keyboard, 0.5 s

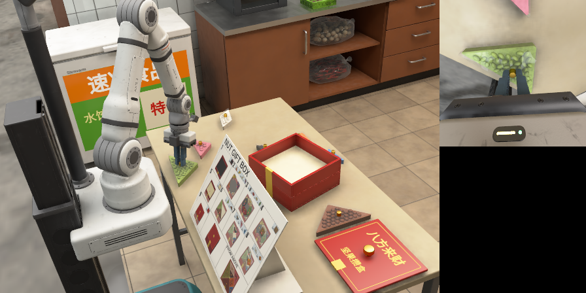R -231 942 1358, -10 98 -18, 87 0 -49, 13. Base. Camera 983, -5 55 84, 100 9 0

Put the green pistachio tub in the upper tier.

> d43 r101 s8 e11 x13
